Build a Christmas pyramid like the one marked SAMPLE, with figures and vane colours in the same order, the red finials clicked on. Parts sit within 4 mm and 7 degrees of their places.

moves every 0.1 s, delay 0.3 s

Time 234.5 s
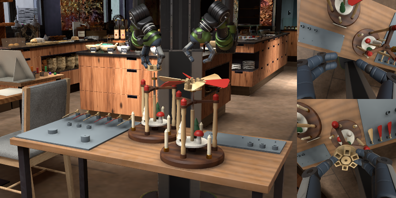C512 R503552693503600503425500566039t500471645i512531646m488525646e486532783 L553549687491599486404496528040t500529629i512472631m488472630e597534763

hold
R501501501500500501500
R501503501
R501503501
R501503501
R501504501
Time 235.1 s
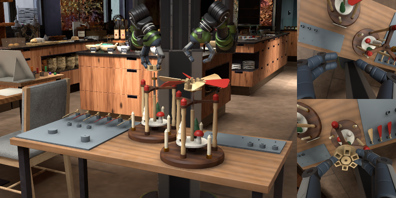C512 R503553693503600503425500566039t500471645i512531646m488525646e486532782 L553549687491599486404496528040t500529629i512472631m488472630e597534763

R500505501499501500500
R500507501
R500507502
R500507502
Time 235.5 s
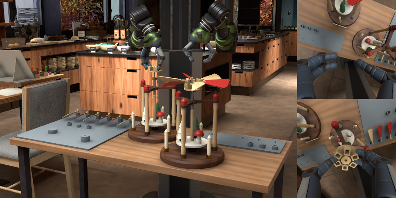C512 R503554693502600503425499566039t500471645i512531646m488525646e486531783 L553549687491599486404496528040t500529629i512472631m488472630e597534763

R500507501
R500507501
R500507501
R500507501
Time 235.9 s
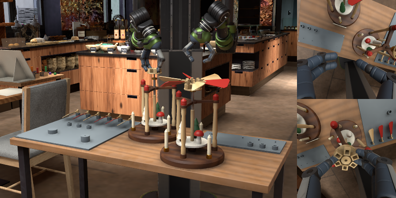C512 R503557693502600502426500567039t500471645i512531646m488525646e486531785 L553549687491599486404496528040t500529629i512472631m488472630e597534763

R500507501
R500507501
R501507501
R501506501
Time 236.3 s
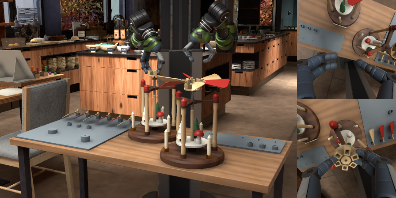C512 R503559693502600502426500567039t500471645i512531646m488525646e486531786 L553549687491599486404496528040t500529629i512472631m488472630e597534763

R500505501
hold
R500499501
hold
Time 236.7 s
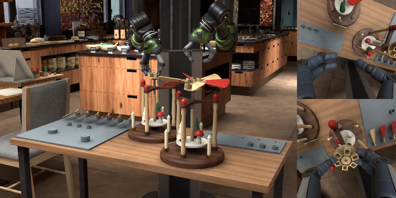C512 R503561693502600502426500567039t500471645i512531646m488525646e485531786 L553549687491599486404496528040t500529629i512472631m488472630e597534763

hold
hold
hold
Rt500516496i500483497
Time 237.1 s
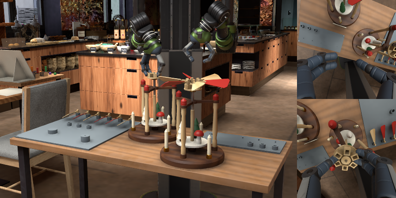C512 R503561693502600502426500567039t500471645i512531646m488525646e485531786 L553549687491599486404496528040t500529629i512472631m488472630e597534763

R500500502t500512497i500487498m500496499
R500499502t500504499i500495499m500498500
Rt500499500i500500499m500501500
R500498501t500497500i500501500m500502500
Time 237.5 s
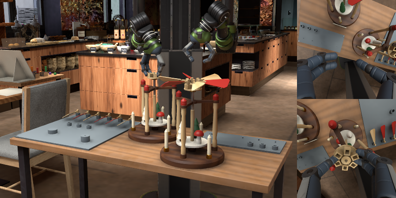C512 R503561693502600502426500567039t500472645i512531646m488525646e485531786 L553549687491599486404496528040t500529629i512472631m488472630e597534763

R500497501t500496500i500503500m500503500
R500490501t500496500i500504500m500504500
R499482501500499501500t500488500i500512500m500516500
R495473500499497504500t500487500i500509500m500517500
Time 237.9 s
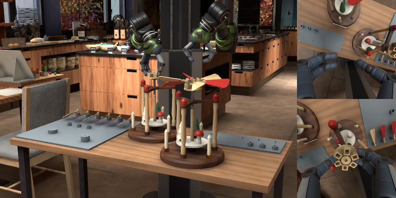C512 R503561693502600502426500567045t500468645i512533646m488527646e485531786 L553549687491599486404496528040t500529629i512472631m488472630e597534763

R488469498498494509500t500504501i500495501m500496501
R477476496497488517500t500512500i500488500m500488500
R468486494496483523500t500512500i500488500m500488500
R463497494496478527500t500512500i500488500m500487500
